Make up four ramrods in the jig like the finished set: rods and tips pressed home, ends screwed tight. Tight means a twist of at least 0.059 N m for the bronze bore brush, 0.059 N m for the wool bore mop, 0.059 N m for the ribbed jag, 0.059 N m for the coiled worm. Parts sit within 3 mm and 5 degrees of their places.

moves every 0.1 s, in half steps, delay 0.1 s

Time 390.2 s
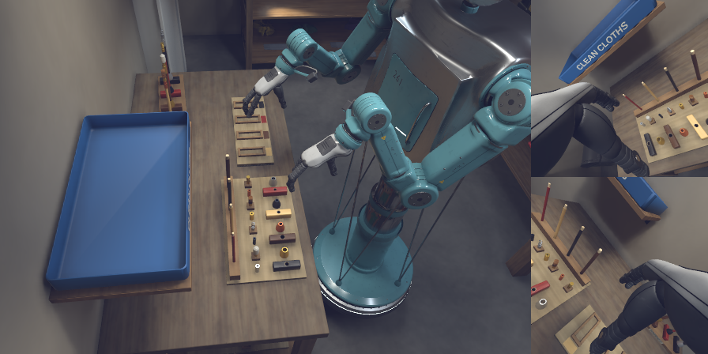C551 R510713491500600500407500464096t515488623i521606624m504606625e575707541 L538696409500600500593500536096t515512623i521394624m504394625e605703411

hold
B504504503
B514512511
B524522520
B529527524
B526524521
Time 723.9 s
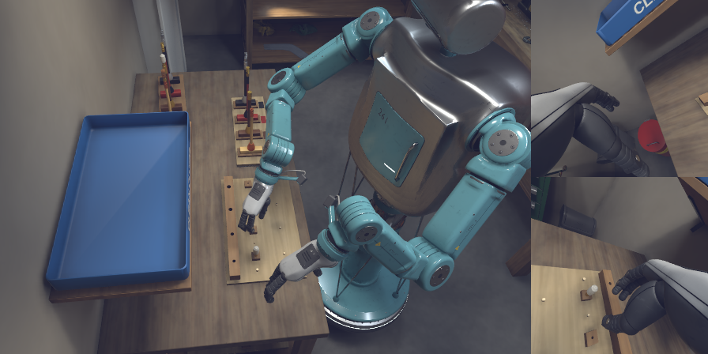C551 R504747407500600500439500421037t515521625i524573625m507573625e526701499 L524703344501600500590500543096t515512623i521394624m504394625e598705357

R502538461
R499524484
R499510497
hold
hold
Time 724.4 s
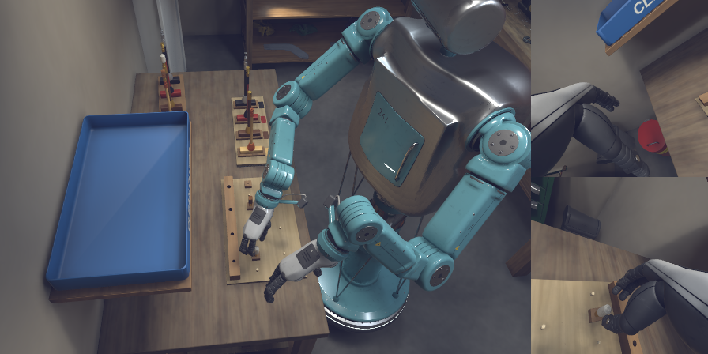C551 R505755396500600501440501420037t515521625i524573625m507573625e529702488 L524703344501600500590500543096t515512623i521394624m504394625e598705357

R500518500t500504500i500498500m500498500
R500536500t500506500i500495500m500495500
R500540500t500506500
R500534500t500506500i500495500m500495500
R500522500t500505500i500495500m500495500
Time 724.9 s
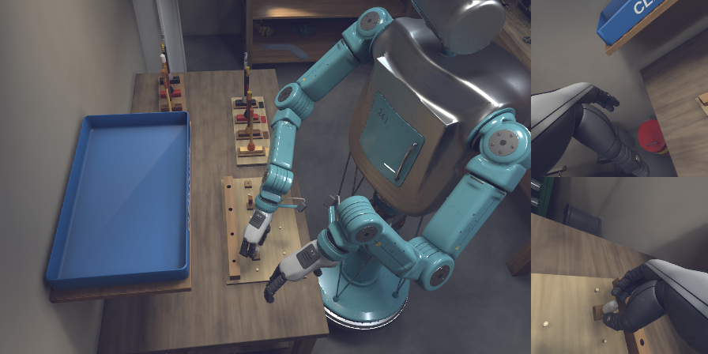C551 R504760397500600501440501420028t515526625i524569625m507569625e531704487 L524704344501600500590500543096t515512623i521394624m504394625e598705357

R500514500t500505500i500495500m500495500
Rt500505500i500495500m500495500
Rt500505500i500495500m500495500
Rt500505500i500495500m500495500
Rt500505500i500495500m500495500
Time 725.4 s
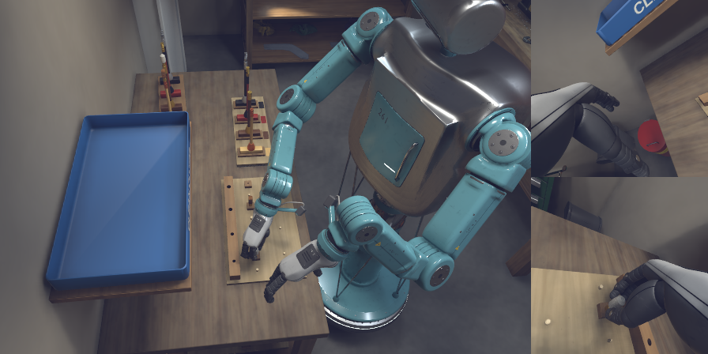C551 R504764396500600500440500420014t515533625i524562625m507561625e532704487 L524704344501600500590500543096t515512623i521394624m504394625e598705357

Rt500503499i499499500m500499500
Rt500508497i499497499m500498499
Rt501513495i499495498m499496497
Rt501514495i499493497m499494497
Ri499493497m500493497
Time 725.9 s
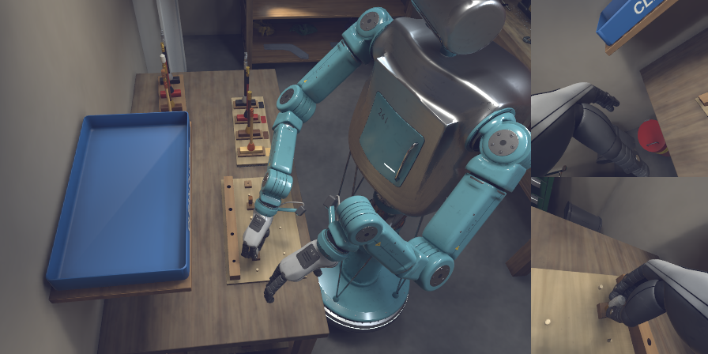C551 R504764396500600500440500420010t515535624i524560626m506560625e532704487 L524704344501600500590500543096t515512623i521394624m504394625e598705357

hold
R500496500
R500490500t501513496
R500482500
R500476500
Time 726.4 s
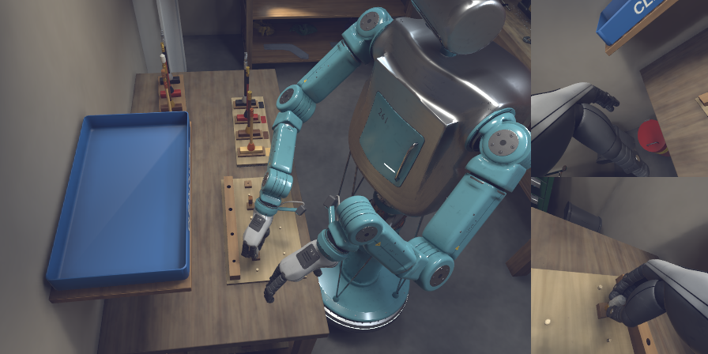C551 R504763397500600500440500420009t515536624i524559625m507559625e532704487 L524704344501600500590500543096t515512623i521394624m504394625e598705357

R500476500
R500480500
hold
R500496500
Re496494500
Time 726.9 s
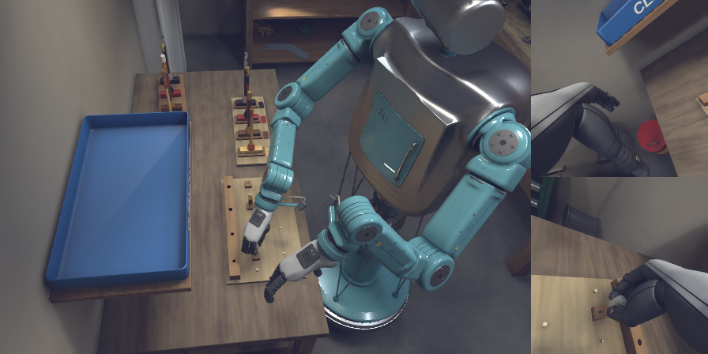C551 R504758397500600500440500420009t515535624i524559625m507559625e531703488 L524704344501600500590500543096t515512623i521394624m504394625e598705357

hold
hold
R499478506498498499500
R498452517498492499500
R496440547500482500500
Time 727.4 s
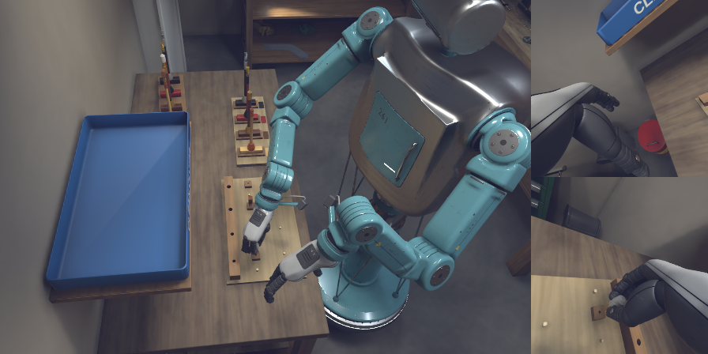C551 R504756397500600500440500420009t515535624i524559625m507559625e530702489 L524704344501600500590500543096t515512623i521394624m504394625e598705357

R496442574501472498500
R494444589501466498500
R492446592500466500500
R494448593500466500500
R494446593501464498500
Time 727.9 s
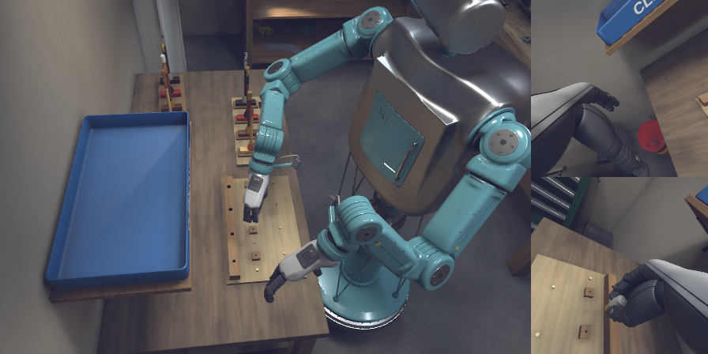C551 R503741416500600500462500408009t515535624i524559625m507559625e522695510 L524704344501600500590500543096t515512623i521394624m504394625e598705357

R494446593501464498500e486444587
R493446590501464498500
R493446590501464498500
R494446593500464500500
R494448593500466500500
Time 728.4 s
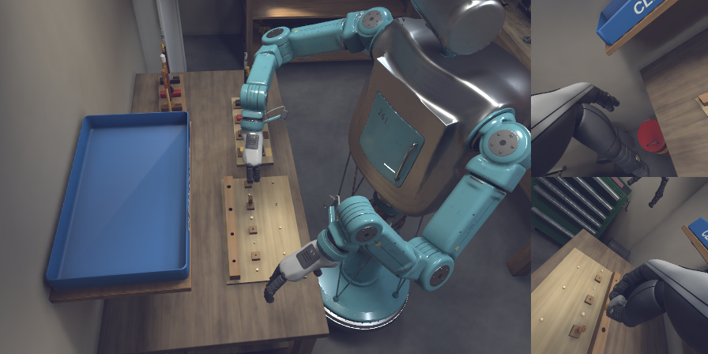C551 R502726440500600500493500400009t515535624i524559625m507559625e520682533 L524704344501600500590499543096t515512623i521394624m504394625e598705357

R492446592501466498500
R492446592501464498500
R494448593501464498500
R493452595501464498500
R492456597503464499500
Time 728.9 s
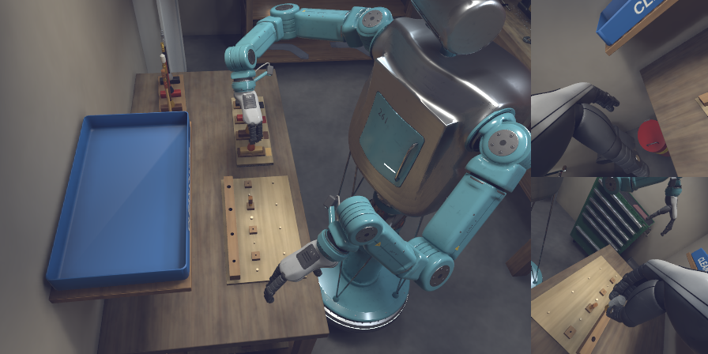C551 R500712465500600500525500403009t515535624i524559625m507559625e525672549 L524704344501600500590500543096t515512623i521394624m504394625e598705357

R493464599502464501500
R492474601500464500500
R492486597501468498500
R492496592501470498500
R494500589501470498500
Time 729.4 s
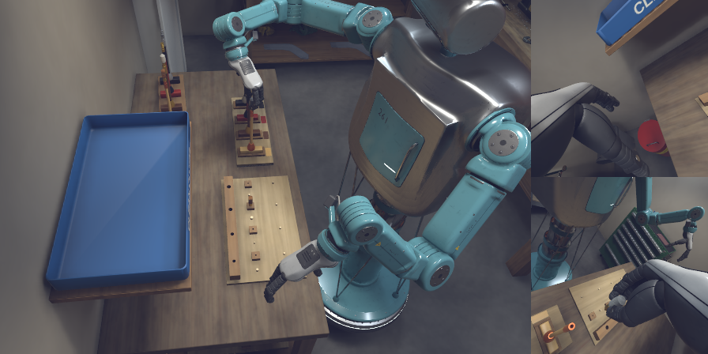C551 R499704491499600500555500416009t515536624i524559625m507559625e531665559 L524703344501600500590500543096t515512623i521394624m504394625e598705357

R494502587503472499500
R494502587502472501500
R494502584500472500500
R495502572501478498500
R496502552503484499500
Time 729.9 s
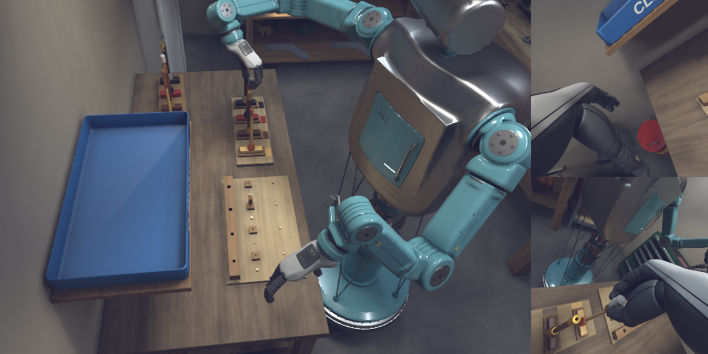C551 R497704514500600499575500434009t515536624i524559625m507559625e535661564 L524704344501600500590500543096t515512623i521394624m504394625e598705357

R497502528502490501500
R500500509
hold
hold
R496514500496500494500
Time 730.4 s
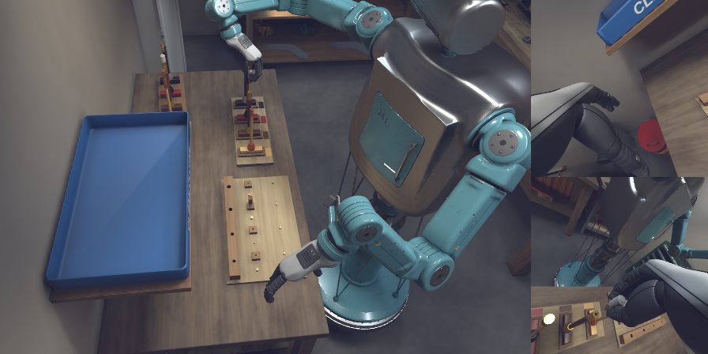C551 R497704521500600500580500440009t515536624i524559625m507559625e536661565 L524704344501600500590500543096t515512623i521394624m504394625e598705357

R494528504492500489500
R495532502494500490500
R499528502
R500520500
R500512500e502496501
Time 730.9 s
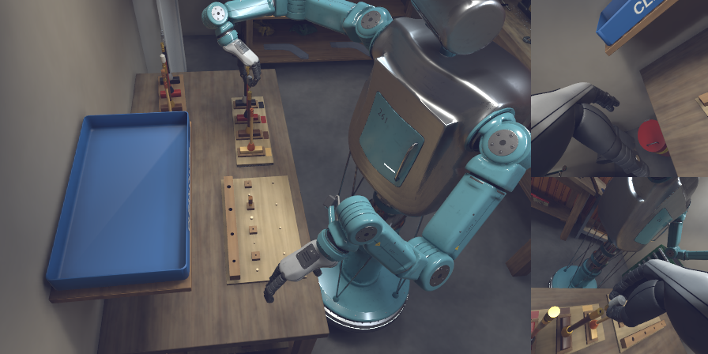C551 R496710521506600496580493440009t515535624i524559625m507559625e535664563 L524704344501600500590499543096t515512623i521394624m504394625e598705357

R500508500e502496501
R500506500e502498501
R500506500
R500506500
R500506500
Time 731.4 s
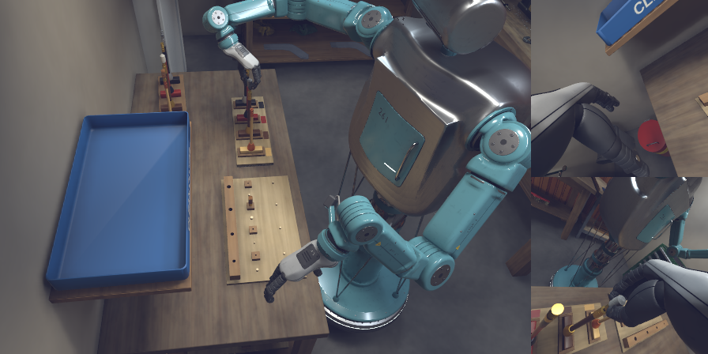C551 R496713521506600496580493440009t515536624i524559625m507559625e535663563 L524704344501600500590500543096t515512623i521394624m504394625e598704357

R500504500
R500502500
hold
hold
R500502500
R500504500
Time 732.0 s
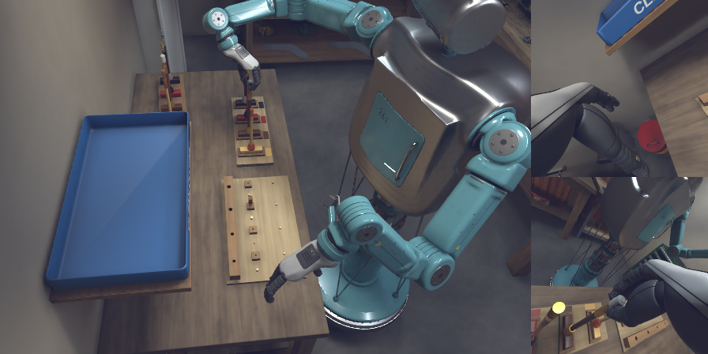C551 R496714521506600496580493440009t515536624i524559625m507559625e535664563 L524704344501600500590500543096t515512623i521394624m504394625e598704357

hold
R500502500500504500500t502513496i498494498m499493497
R500502500500526500500
R501502503500550500500
R501502503500574500500
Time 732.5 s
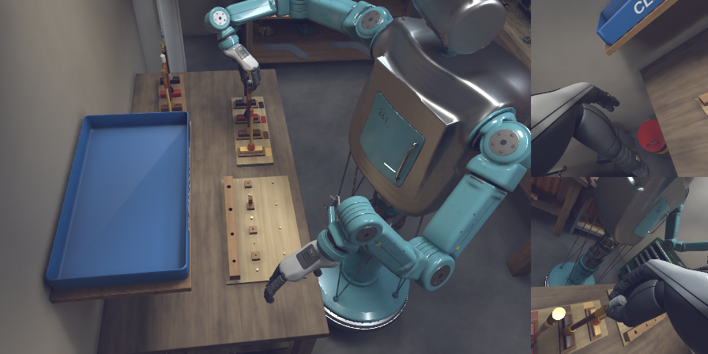C551 R496714521505600496572493430009t516536624i524560625m506559625e536663564 L524704344501600500590500543096t515512623i521394624m504394625e598704357

R501502503500592500500
R501502503500600500500
R501502503499602502500e574418535
R502502501499604502500
R504502502497600501500
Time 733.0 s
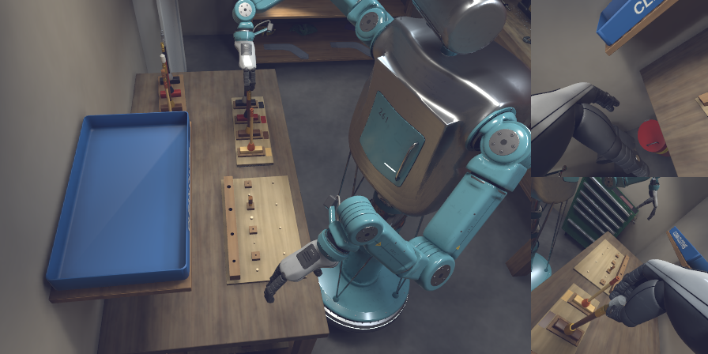C551 R496714522499600494485494401009t516535624i524560625m506559625e557642576 L524704344501600500590500543096t515512623i521394624m504394625e598704357

R504504502498586499500
R502502501500566500500
R501502498500536500500
hold
R498502499499502502500
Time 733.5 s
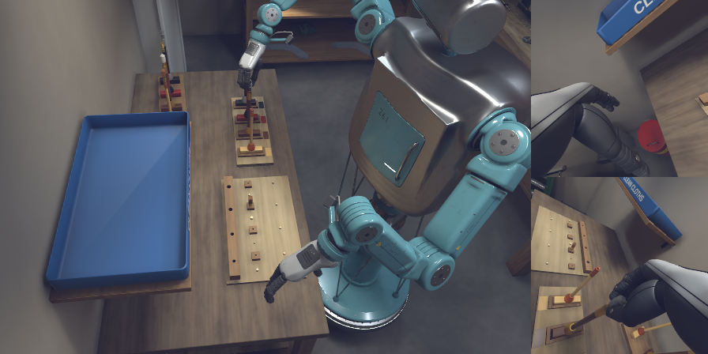C551 R497714522496600495440494420009t516535624i524560625m506559625e563629575 L524704344501600500590500543096t515512623i521394624m504394625e598704357

R499502502
R499502502500500500500
hold
hold
hold
Re506516505
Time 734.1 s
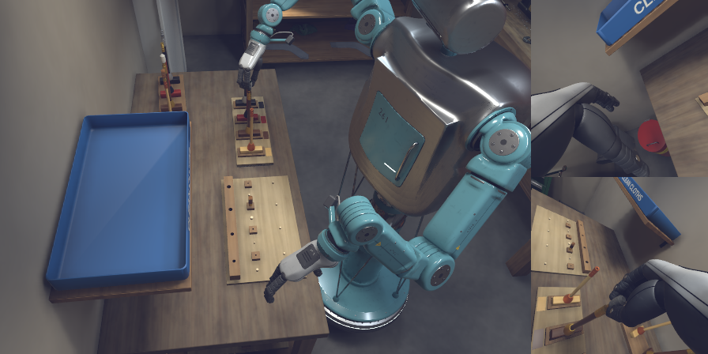C551 R497714522496600495440493420009t516535624i524560625m506559625e563629575 L524704344501600500590500543096t515512623i521394624m504394625e598704357

Rt500513496e511524510
Re509524509
Rt500508498i500496499m500496498e507520508
R500500500t500501500i500499500m500499500
R500498500t500499500i500501500m500501500
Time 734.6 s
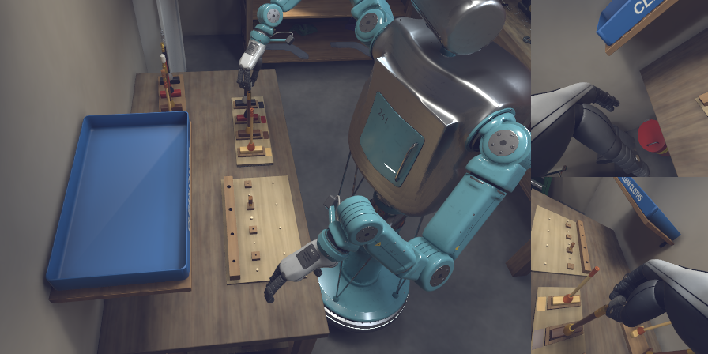C551 R497714522496600495440493420009t516535624i524560625m506559625e565634577 L524703344501600500590500543096t515512623i521394624m504394625e598705357

Rt500499500i499502500m500502500
Rt500499500i500502500m500502500
Rt500498500i500503500m500503500
R500498500t500491500i500507500m500507500
R498494499t500489500i500510500m500510500
R500482500i500507500
